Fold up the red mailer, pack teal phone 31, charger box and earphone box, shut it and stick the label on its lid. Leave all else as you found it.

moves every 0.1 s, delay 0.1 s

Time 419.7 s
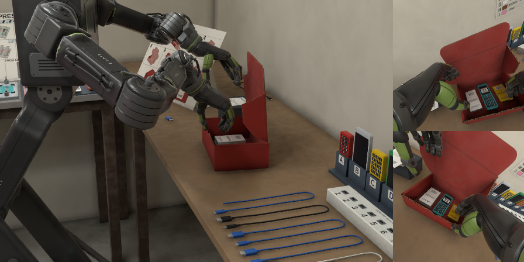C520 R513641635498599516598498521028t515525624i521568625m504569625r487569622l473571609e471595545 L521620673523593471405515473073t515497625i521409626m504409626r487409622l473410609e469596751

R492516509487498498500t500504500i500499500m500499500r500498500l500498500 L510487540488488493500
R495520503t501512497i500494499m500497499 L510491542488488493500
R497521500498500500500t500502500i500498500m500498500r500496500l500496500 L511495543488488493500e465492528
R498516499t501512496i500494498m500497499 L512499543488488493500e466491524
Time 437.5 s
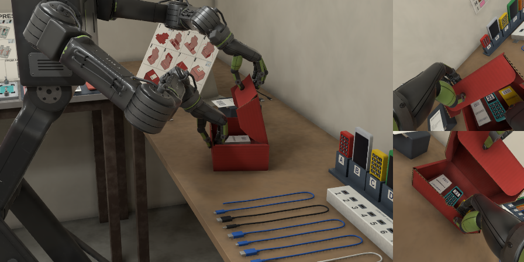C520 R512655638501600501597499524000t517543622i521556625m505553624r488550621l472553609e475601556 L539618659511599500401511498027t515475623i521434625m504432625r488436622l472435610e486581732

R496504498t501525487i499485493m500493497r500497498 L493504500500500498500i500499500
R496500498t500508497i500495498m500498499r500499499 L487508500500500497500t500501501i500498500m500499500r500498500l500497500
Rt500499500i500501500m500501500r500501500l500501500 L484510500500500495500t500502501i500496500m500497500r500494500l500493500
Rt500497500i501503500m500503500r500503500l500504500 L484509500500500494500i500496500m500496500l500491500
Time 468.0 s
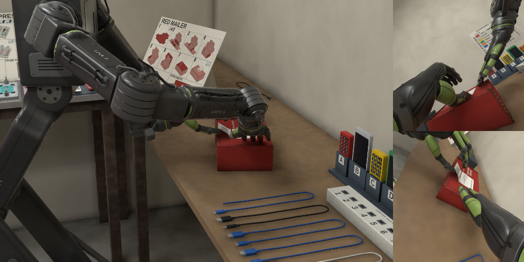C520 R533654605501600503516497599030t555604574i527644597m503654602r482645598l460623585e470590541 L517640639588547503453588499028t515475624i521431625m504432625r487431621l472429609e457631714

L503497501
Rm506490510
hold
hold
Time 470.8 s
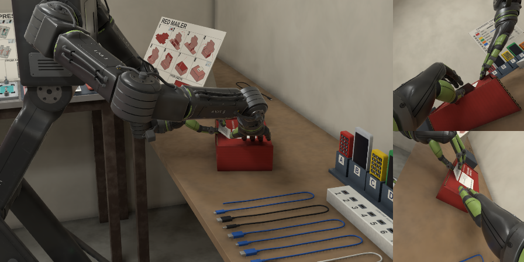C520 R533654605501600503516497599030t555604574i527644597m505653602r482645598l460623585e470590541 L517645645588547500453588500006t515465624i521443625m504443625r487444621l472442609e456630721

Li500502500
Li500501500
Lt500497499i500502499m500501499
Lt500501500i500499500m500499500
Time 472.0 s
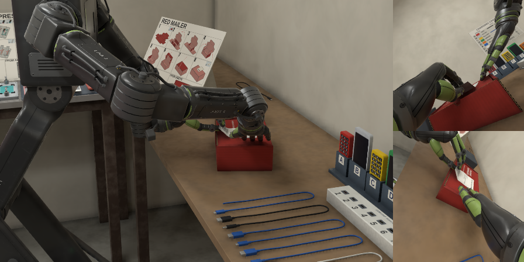C520 R533654605501600503516497599030t555604574i527644597m505653602r482645598l460623585e470590541 L517644645588547500453588500000t515461623i521446625m504445625r487447622l472445609e456630721

Rm504490510 L500496501r501502499
hold
Lr500501499
Lt500499500
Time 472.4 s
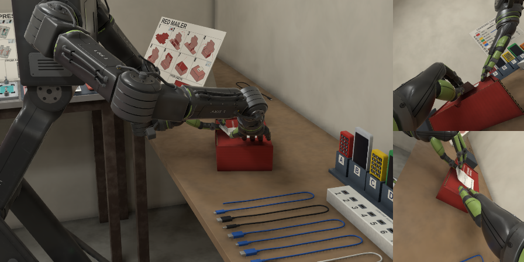C520 R533654605501600503516497599030t555604574i527644597m505653602r482645598l460623585e470590541 L517643645588547500453588500000t515460624i521447625m504446625r487448622l472449609e457629721

hold
L500499501t499500500r501500500
Rm503490510 L501494501
L502489501
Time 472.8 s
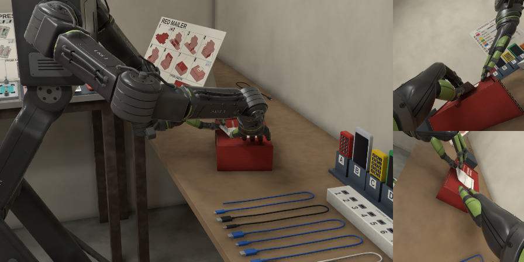C520 R533654605501600503516497599030t555604574i527644597m505653602r482645598l460623585e470590541 L518642645588547500453588500000t515460624i521447625m504446625r488448622l472449609e457629721

L503487501
L504488501r499500500
L505488501t500501500
L505487501
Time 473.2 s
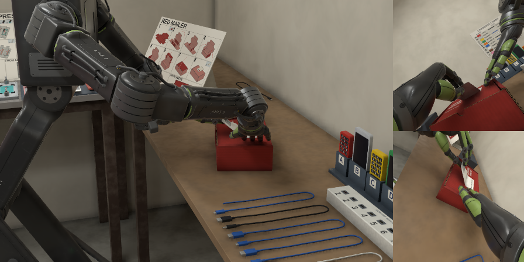C520 R533654605501600503515497599030t555604574i527644597m505653602r482645598l460623585e470590541 L519638645588547500453588500000t515461624i521447625m504446625r488448622l472449609e459628721

L504487501
L504487500i500499500
Rm501491510 L505487500e508494500
L506488501
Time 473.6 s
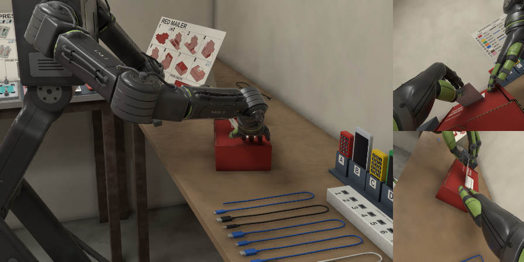C520 R533654605501600503515497599030t555604574i527644597m507653602r482645598l460623585e469590541 L522634645588547500453588500003t516465625i521447625m504446625r487448622l472449609e460627722

Rm499491510 L507490501t499495499i500498500m500498500r500496500l500494500
Rm498492509 L507490501t499493498l501495500
Rm498491510 L504493501t499491498l500495500
Rm497491510 Lt499489497
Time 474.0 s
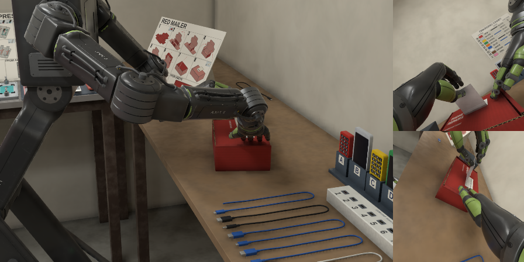C520 R532654605501600503515497599030t555604574i527644597m508654602r482645598l460623585e469590541 L526630645588547500453588500008t515468626i521445625m504445625r487445622l473444609e463624722

Rm496491509 L499499501t500493498
R499504500496500501500m496490509 Ll500499500
Rm497492508 Lt500499500
Rm496493507
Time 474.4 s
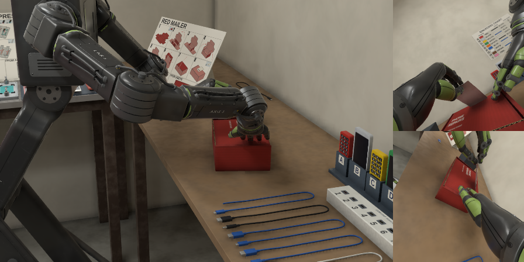C520 R532653606501600503514496599029t555604574i527644597m506651605r482645598l460623585e469590541 L526629645588547500453588500000t515458623i521444625m504444625r487444622l472442609e463624722

Rm496493506 Lt500500501
R498506498m496493505 L500500501t500501500
Rm495494505 Lt500502500
Rm495493505 Lt500502500
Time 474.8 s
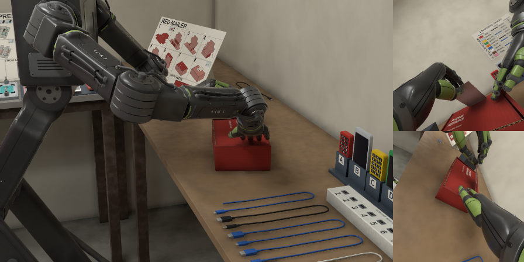C520 R532654605501600503514496599030t555604574i527644597m505653603r482645598l460623585e469590541 L526629645588547500453588500000t515459624i521444625m504444625r487444622l472442609e463624722

Rm496492506 Lt500502501
hold
Rm496494506
Rm496495505 Lt501501500
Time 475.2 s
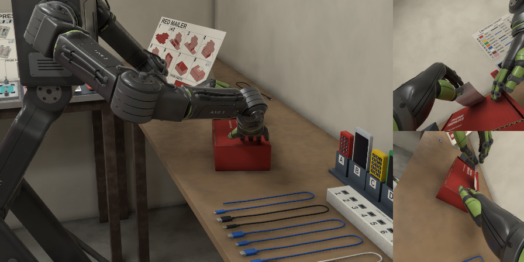C520 R532654605501600503514497599030t555604574i527644597m505653600r482645598l460623585e470590541 L526629646588547500453588500002t515461624i521444625m504444625r487444622l472442609e463624722

hold
L497504500
Rm496495506 L493509500
L491512501
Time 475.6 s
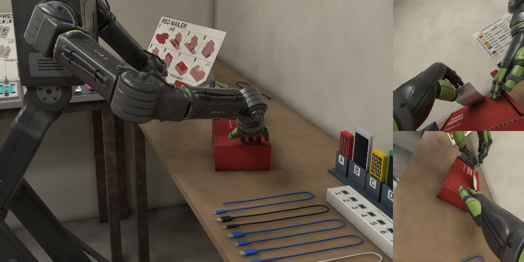C520 R532654605501600502514498599030t555604574i527644597m505654599r482645597l460623585e470590541 L526630645588547500453588500003t515462624i521444625m504444625r487444622l472442609e463624722

Rm496494507r501500500 L491513501
Rm496493508 L491513501
Rm496492509 L491513500
Rm496492510 L493513501e497503498
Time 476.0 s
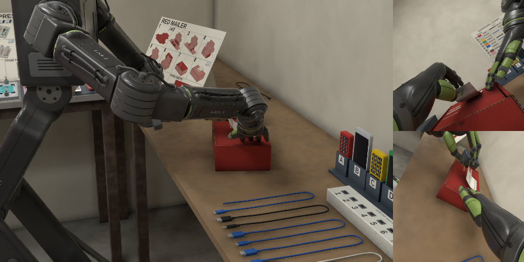C520 R532654605501600502514498599030t555604574i527644597m504655599r482645597l460623585e470590541 L522636645588547500453588500003t515462624i521444625m504444625r487444622l472442609e460627721

Rm496491510 L493514501e498503498
Rm496489512 L494514501t499500500
Rr499500500 L495514501
Rm496489511 L497509501
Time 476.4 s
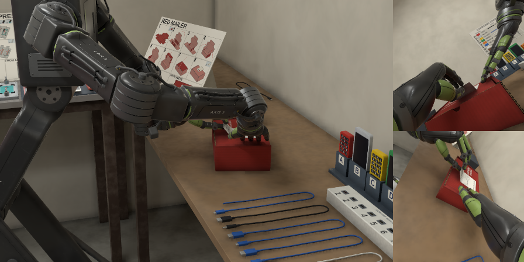C520 R532654605501600503514497599030t555604574i527644597m504654601r483645597l460623585e470590541 L519643645588547500453588500003t515462624i521444625m504444625r487444622l472442609e458629721

hold
Rm497490510
Rm497490510
R499503499
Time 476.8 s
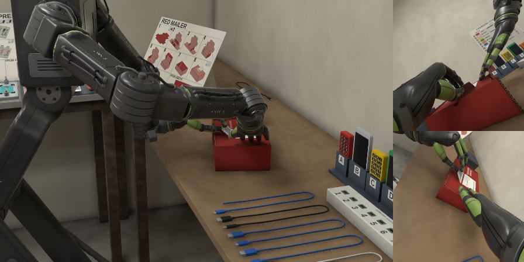C520 R532654605501600503514497599030t555604574i527644597m504653602r482645597l460623585e470590541 L518644645588547500453588500001t515461624i521444625m504444625r487444622l472442609e457629720

R499495503 Lt500502501
R499486508
R500486518m498491508
R500492527m500494505e513494512
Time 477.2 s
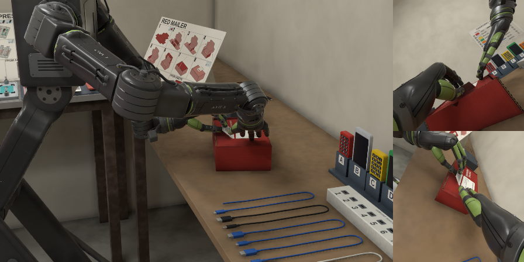C520 R532651607500600502514498599027t555604574i527644597m501647609r482645597l460623585e470589541 L519645645588547500453588500002t515461624i521444625m504444625r487444622l472442609e457629720

R499499532m503505495 Lt500502500
R499503531m503509492
R498507521m502509491
R499508509m501505494
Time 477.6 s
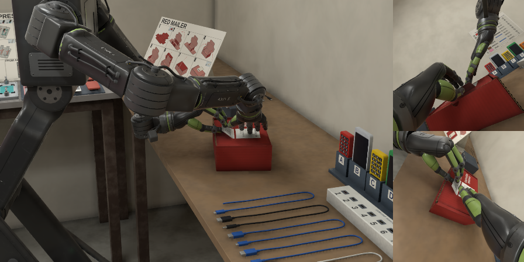C520 R532651620500600500514500599028t555604574i527644597m504650606r482645597l460623585e475589547 L519645645588547500453588500003t515462624i521444625m504444625r487444622l472442609e457629720

R499510501m501502498 L499499500
R499510500m500501499
R498508501 Lt499500500
hold
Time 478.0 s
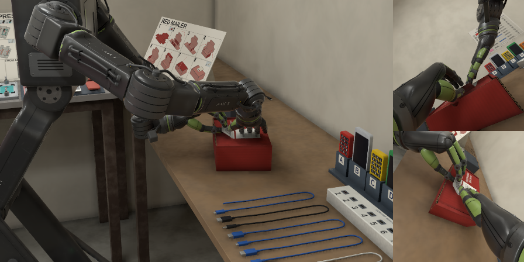C520 R532654620501600502515498599031t555604574i527644597m505657598r482646596l460623585e476591548 L518645645588547500453588500004t515463625i521444625m504444625r487444622l472442609e457629720

Rm500496505r501499502 Lt500499500
hold
Rm500495506r501499501
Rm499494507r500496504 Lt501499500
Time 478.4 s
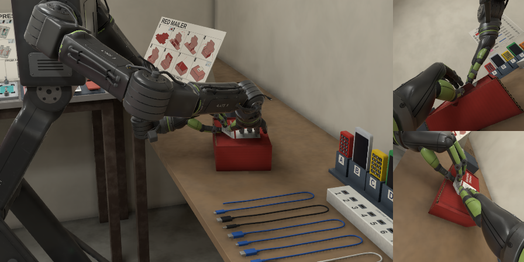C520 R532655621501600503515497599031t555604574i527644597m505656598r482646597l460623585e475592548 L519645645588547500453588500003t514463625i521444625m504444625r487444622l472442609e457629720

Rm499494507r500495505
Rm499494507r500499500
Rm499494507r500500498 Lt500502500i500498500m500498500r500497500l500497500
Rr500501497 L500498501
